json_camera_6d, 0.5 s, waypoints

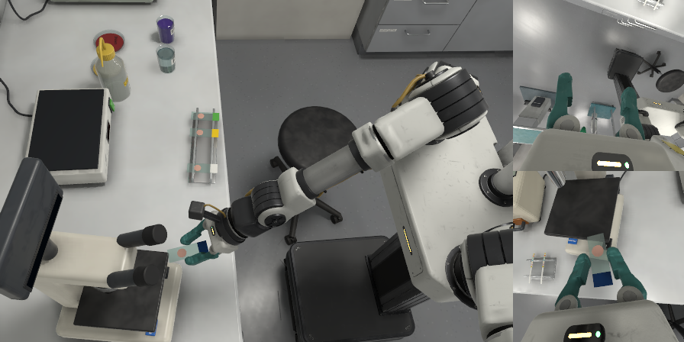R -124 149 784, -78 48 40, -30 -85 44, 25. L 176 394 394, -10 48 87, -11 -87 47, 72. Camera 947, 10 -48 -87
{"right": {"position": [-0.124, 0.149, 0.784], "rotation": [-0.553, -0.221, -0.803, -0.296, -0.849, 0.438], "gripper": 0.025}, "left": {"position": [0.176, 0.394, 0.394], "rotation": [-0.989, 0.051, -0.142, -0.113, -0.874, 0.472], "gripper": 0.072}}

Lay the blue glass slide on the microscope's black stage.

{"right": {"position": [-0.129, 0.174, 0.760], "rotation": [-0.542, -0.211, -0.814, -0.325, -0.840, 0.434], "gripper": 0.020}, "left": {"position": [0.175, 0.394, 0.394], "rotation": [-0.989, 0.051, -0.142, -0.113, -0.874, 0.472], "gripper": 0.072}}
